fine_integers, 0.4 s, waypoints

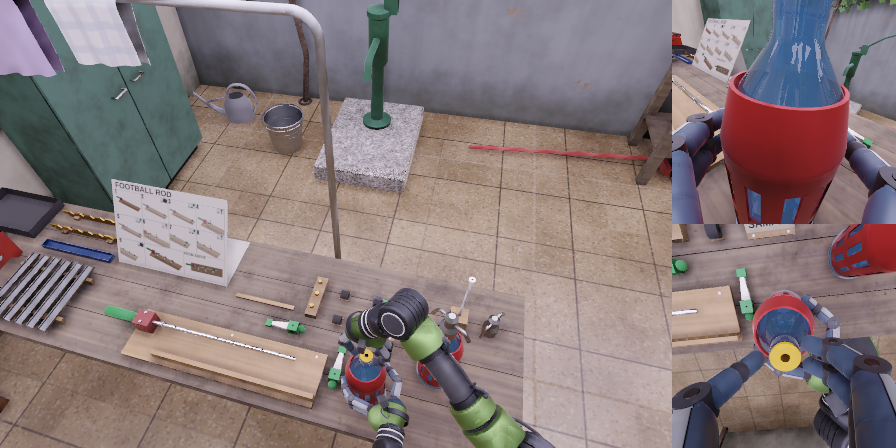R 661 134 266, 0 0 -100, -49 -87 0, 35, tips 0 -27 145, 12 24 147, -12 25 147. L 658 135 150, 97 18 -17, 18 -98 0, 94, tips 0 56 145, 12 -56 146, -12 -56 146. Base. Camera 258 242 1217, 64 -10 -76, -22 -97 -5
66133,13419,26571,-30365,7990,-54,3467,0,-2704,14539,1151,2446,14716,-1152,2499,14692,65775,13488,15012,-23055,-2164,-19445,9436,0,5560,14502,1151,-5577,14627,-1151,-5595,14625,0,0,0

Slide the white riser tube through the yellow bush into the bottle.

66206,13416,28202,-30366,7987,-58,4704,0,-3456,14539,1152,3295,14709,-1151,3283,14692,65811,13498,14829,-23087,-2159,-19401,7937,0,1877,14117,1152,-2468,14526,-1152,-2483,14530,-1,-19,0
